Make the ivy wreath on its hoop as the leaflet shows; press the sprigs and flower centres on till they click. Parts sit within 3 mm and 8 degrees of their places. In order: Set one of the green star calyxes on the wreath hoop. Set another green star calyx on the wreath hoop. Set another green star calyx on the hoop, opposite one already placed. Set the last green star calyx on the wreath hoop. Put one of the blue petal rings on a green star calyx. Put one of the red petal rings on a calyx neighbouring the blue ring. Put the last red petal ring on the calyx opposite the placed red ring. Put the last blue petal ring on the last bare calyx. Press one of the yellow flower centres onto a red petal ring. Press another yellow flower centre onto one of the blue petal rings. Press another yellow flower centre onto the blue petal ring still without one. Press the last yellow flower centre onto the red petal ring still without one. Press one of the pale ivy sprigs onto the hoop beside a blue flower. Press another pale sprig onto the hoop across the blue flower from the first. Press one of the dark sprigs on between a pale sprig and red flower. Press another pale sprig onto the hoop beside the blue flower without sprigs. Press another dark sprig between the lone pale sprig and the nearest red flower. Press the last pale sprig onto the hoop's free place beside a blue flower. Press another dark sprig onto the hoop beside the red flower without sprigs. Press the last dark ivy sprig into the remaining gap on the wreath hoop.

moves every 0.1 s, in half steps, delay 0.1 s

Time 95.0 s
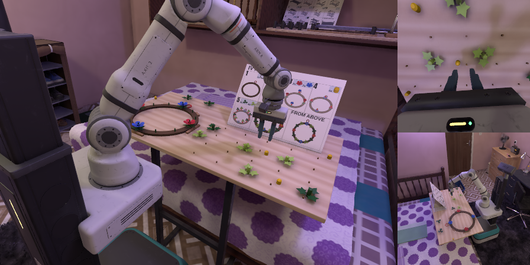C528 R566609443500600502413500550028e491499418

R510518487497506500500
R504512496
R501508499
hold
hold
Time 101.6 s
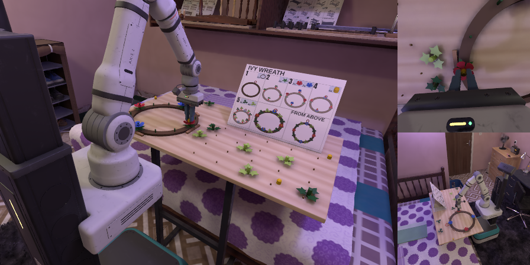C528 R491614489500600500415500553016e458489434

hold
R500498500
R500478500
R499460499
R504456493
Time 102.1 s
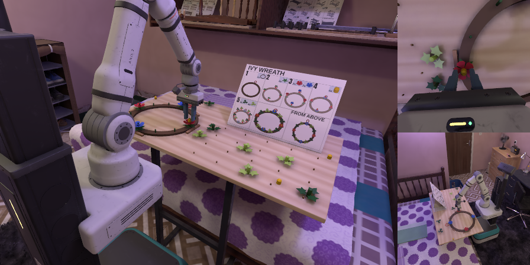C528 R491612489500600500415500553027e457489433

R511464486
R524482471
R537498455
R551506441
R560506430
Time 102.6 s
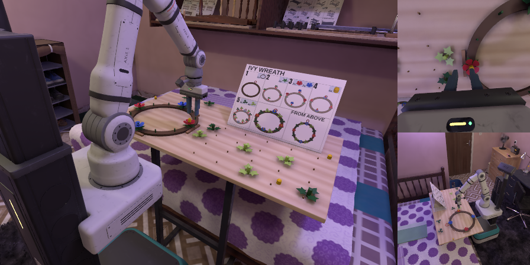C528 R496604483500600500415500553027e455486425

R566506421
R570506417
R570508417
R570508417
R570506417
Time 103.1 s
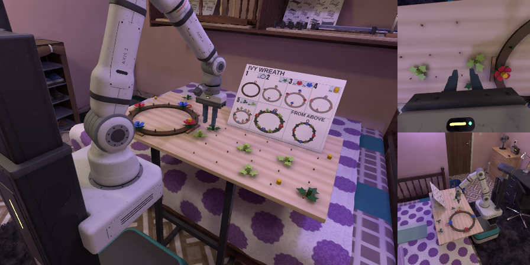C528 R514605462500600501415500553027e460485418

R571506416
R571506416
R570506417
R570508417
R573506417
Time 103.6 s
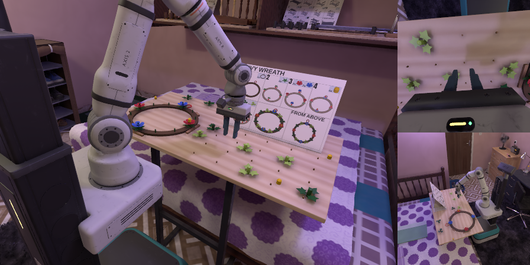C528 R533606440500600501415500553027e468487413

R573506417
R571506416
R570506417
R570506417
R567506423
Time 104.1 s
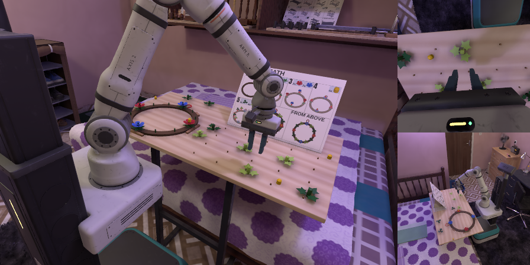C528 R552607417500600501415500553027e480491406

R560508433
R546514447
R534520461
R521520476
R510516487
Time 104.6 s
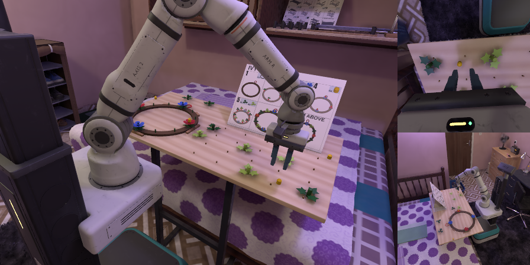C528 R567610401500600500415500553027e491497400

R504512496
R501508499
hold
hold
hold
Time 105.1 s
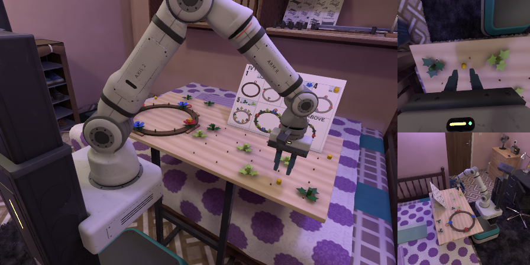C528 R568612399500600500415500553027e493498399

hold
R500520500
R500536500
R500544500
R500544500
R500532500
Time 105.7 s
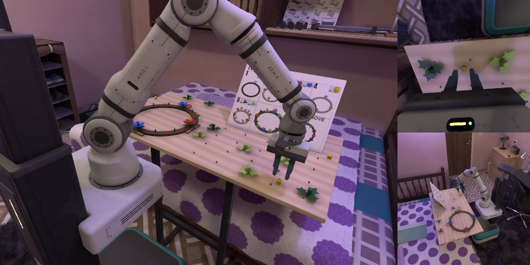C528 R568618399500600500415500553027e496500399

R500520500
hold
R500504500
R500502500500500500479
hold
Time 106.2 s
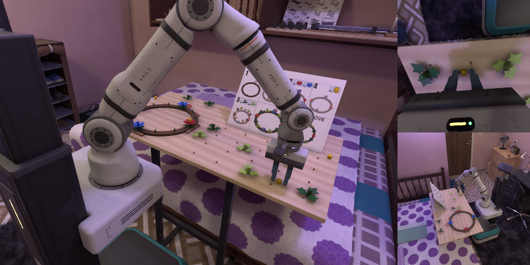C528 R568622399500600500415500553027e499502399

hold
hold
hold
hold
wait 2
R500482500
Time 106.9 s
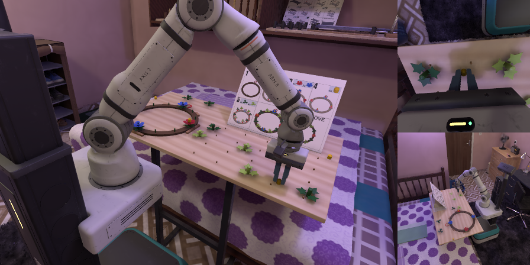C528 R568622399500600500415500553013e499502399

R499460501
R497442508
R496440518
R488450537
R483466556
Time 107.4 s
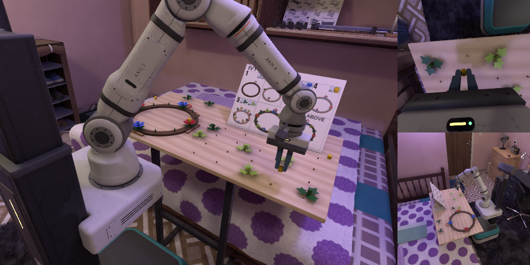C528 R567610402501600500415500553013e492498400

R474484576
R467496589
R461502594500500500500
R455504597
R448502596
